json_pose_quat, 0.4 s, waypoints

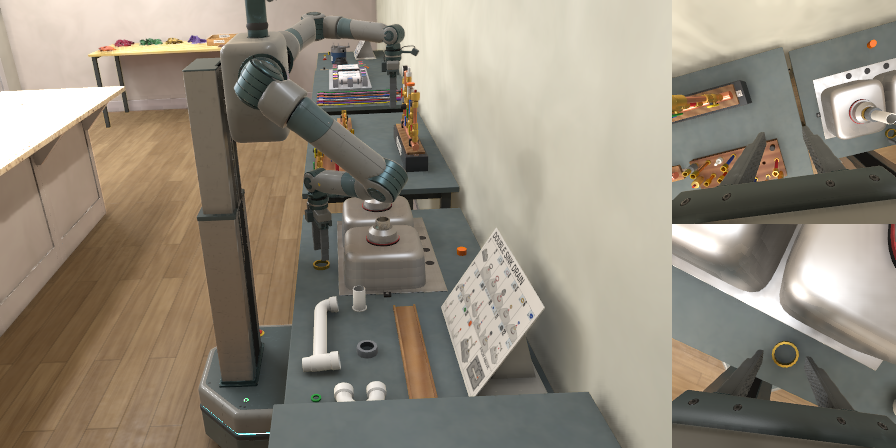R 205 -43 55, 0 0 -100, 32 -95 0, 75. L 505 500 427, 0 0 -100, -11 -99 0, 67. Base. Camera 278 -1848 984, -1 91 -42, 100 -1 -4
{"right": {"position": [0.205, -0.043, 0.055], "rotation": [0.001, 0.986, 0.165, -0.001], "gripper": 0.075}, "left": {"position": [0.505, 0.500, 0.427], "rotation": [0.001, 0.998, -0.055, -0.001], "gripper": 0.067}, "base": [0.000, 0.000, 0.000]}

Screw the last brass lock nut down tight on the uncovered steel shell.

{"right": {"position": [0.203, -0.047, 0.014]}}
